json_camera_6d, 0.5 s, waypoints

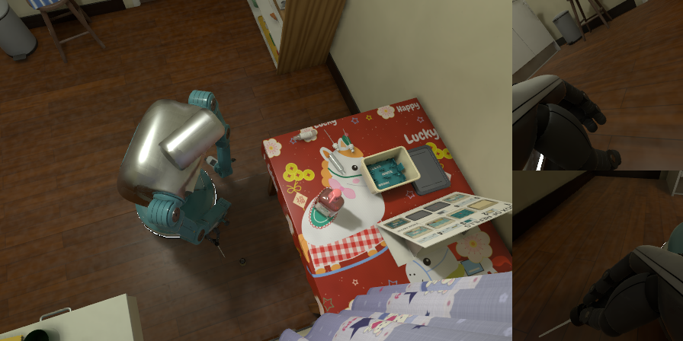R -224 382 1768, 23 83 51, -96 27 -1, 4, tips 16 36 124, 21 54 126, 4 55 125. L -266 -48 2032, -7 11 99, 83 56 -1, 36, tips 15 -21 124, 21 -72 126, 4 -72 125. Base. Camera 2061, 3 -38 -93
{"right": {"position": [-0.224, 0.382, 1.768], "rotation": [0.144, 0.485, -0.862, -0.962, 0.273, -0.006], "gripper": 0.004, "thumb": [0.016, 0.036, 0.124], "index": [0.021, 0.054, 0.126], "middle": [0.004, 0.055, 0.125]}, "left": {"position": [-0.266, -0.048, 2.032], "rotation": [0.555, -0.822, 0.126, 0.829, 0.559, -0.006], "gripper": 0.036, "thumb": [0.015, -0.021, 0.124], "index": [0.021, -0.072, 0.126], "middle": [0.004, -0.072, 0.125]}, "base": [0.000, 0.000, 0.000]}

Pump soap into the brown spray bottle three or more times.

{"right": {"position": [-0.226, 0.380, 1.768], "rotation": [0.132, 0.480, -0.867, -0.963, 0.268, 0.002], "gripper": 0.000, "thumb": [0.016, 0.049, 0.120], "index": [0.021, 0.046, 0.123], "middle": [0.004, 0.048, 0.122]}, "left": {"position": [-0.266, -0.047, 2.032], "rotation": [0.555, -0.822, 0.126, 0.829, 0.559, -0.005], "gripper": 0.036, "thumb": [0.015, -0.021, 0.124], "index": [0.021, -0.072, 0.125], "middle": [0.004, -0.072, 0.125]}, "base": [0.000, 0.000, 0.000]}
